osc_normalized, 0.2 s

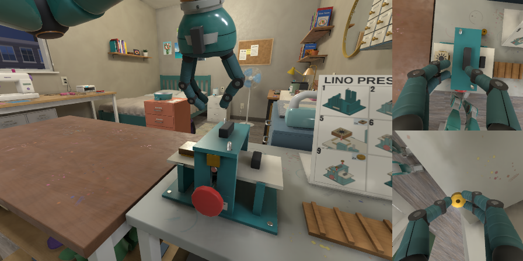R 534 -232 77, 2 1 -100, 99 -14 2, 17, tips 0 -19 145, 12 15 146, -12 17 147. L 425 280 219, 38 17 -91, 41 -91 0, 26, tips 0 22 146, 12 -21 147, -12 -21 147. Base. Head 46 19. Camera 173 67 267, 66 68 -32, 72 -70 0

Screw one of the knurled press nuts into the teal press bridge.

[-0.010, -0.002, 0.284, 0.023, -0.007, 0.009, 0.96, 0.000, 0.022, -0.022, 0.000, -0.019, -0.016, 0.000, -0.022, -0.016, 0.000, 0.000, 0.000, 0.000, 0.000, 0.000, 0.58, 0.000, 0.000, 0.000, 0.000, 0.000, 0.000, 0.000, 0.000, 0.000, 0.000, 0.000, 0.000, 0.000, 0.000]
